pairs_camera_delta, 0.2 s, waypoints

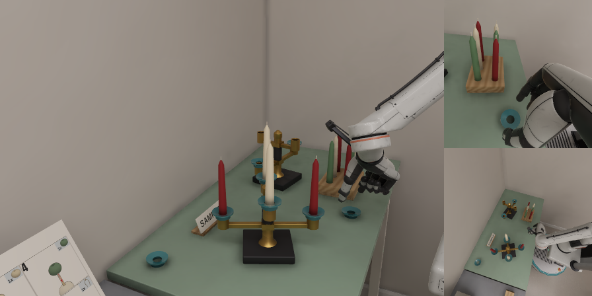R 384 128 1183, -21 76 61, 81 -21 55, 43, tips 21 22 176, 21 111 178, 9 62 105, -14 57 94, -30 56 84. Base. Camera 627, -3 -94 -34

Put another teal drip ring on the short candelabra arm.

position x=+12 y=+18 z=+1 rotation rx=-0.5 ry=+4.3 rz=+0.1 grip=+1 thumb thumb_x=+0 thumb_y=+0 thumb_z=+0 index index_x=-1 index_y=+0 index_z=+0 middle middle_x=+0 middle_y=+0 middle_z=+0 ring ring_x=+0 ring_y=+0 ring_z=+0 little little_x=+0 little_y=+0 little_z=-1 | base forward=+0 left=+0 turn_left=+0.0
